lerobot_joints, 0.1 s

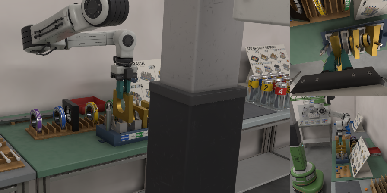R joints -21 70 100 123 -68 -93 77, 563 -224 180, 0 0 -100, 0 -100 0, 20. Torso joints 586. Base. Camera -712 606 584, 78 -57 -26, -58 -81 5
{"j1.pos": -20.8, "j2.pos": 70.1, "j3.pos": 100.2, "j4.pos": 123.0, "j5.pos": -67.6, "j6.pos": -92.7, "j7.pos": 76.8, "grip.pos": 21, "t1.pos": 585.7, "forward.pos": 0.0, "left.pos": 0.0, "turn_left.pos": 0.0}

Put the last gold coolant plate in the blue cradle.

{"j1.pos": -20.8, "j2.pos": 69.1, "j3.pos": 102.2, "j4.pos": 122.1, "j5.pos": -65.8, "j6.pos": -91.4, "j7.pos": 76.9, "grip.pos": 0, "t1.pos": 585.7, "forward.pos": 0.0, "left.pos": 0.1, "turn_left.pos": 0.0}
